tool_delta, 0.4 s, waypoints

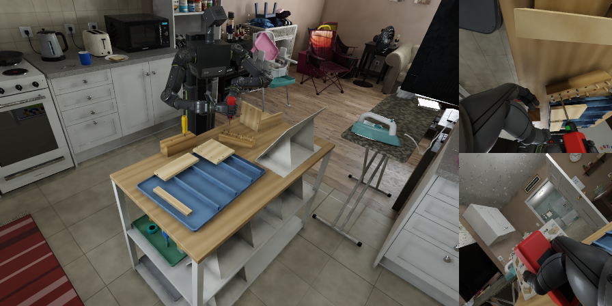R 83 624 1375, 88 2 47, 47 -16 -87, 4, tips 19 26 101, 15 48 97, 4 38 94, -11 41 97, -26 53 92. L 55 692 1497, -12 1 -99, 35 -94 -5, 44, tips 13 -11 105, 20 -68 105, 5 -67 105, -9 -33 55, -18 -33 50. Base. Camera 1646, 4 57 82, 100 -7 0

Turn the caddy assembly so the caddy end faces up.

R502497500500500500496t498528489i502486494m503492493r503491495l504495499 L500500500500500500499t500500500r500500500l500500500 B500500500
